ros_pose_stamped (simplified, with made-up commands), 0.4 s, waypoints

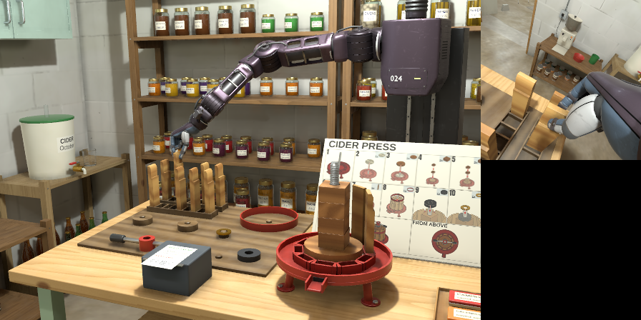R 425 -648 177, 31 3 -95, 17 -99 2, 2, tips 13 28 104, 13 48 106, 6 38 53, -8 35 47, -18 35 43. Base. Camera 1692 448 526, -81 -54 -22, -55 83 -2
pose: {position: {x: 0.4246, y: -0.6477, z: 0.1774}, orientation: {x: -0.984, y: -0.086, z: -0.157, w: 0.003}}
gripper: {position: 0.0018}
thumb: {thumb_x: 0.0126, thumb_y: 0.0284, thumb_z: 0.1044}
index: {index_x: 0.0133, index_y: 0.0478, index_z: 0.1057}
middle: {middle_x: 0.0057, middle_y: 0.0378, middle_z: 0.0526}
ring: {ring_x: -0.0085, ring_y: 0.0348, ring_z: 0.0473}
little: {little_x: -0.0180, little_y: 0.0345, little_z: 0.0428}
base: {forward: 0.0000, left: 0.0000, turn_left: 0.000}

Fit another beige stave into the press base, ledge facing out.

pose: {position: {x: 0.4238, y: -0.6480, z: 0.3265}, orientation: {x: -0.984, y: -0.086, z: -0.157, w: 0.003}}
gripper: {position: 0.0000}
thumb: {thumb_x: 0.0137, thumb_y: 0.0416, thumb_z: 0.0997}
index: {index_x: 0.0154, index_y: 0.0344, index_z: 0.1007}
middle: {middle_x: 0.0057, middle_y: 0.0377, middle_z: 0.0525}
ring: {ring_x: -0.0088, ring_y: 0.0351, ring_z: 0.0469}
little: {little_x: -0.0177, little_y: 0.0347, little_z: 0.0425}
base: {forward: 0.0001, left: 0.0001, turn_left: 0.000}
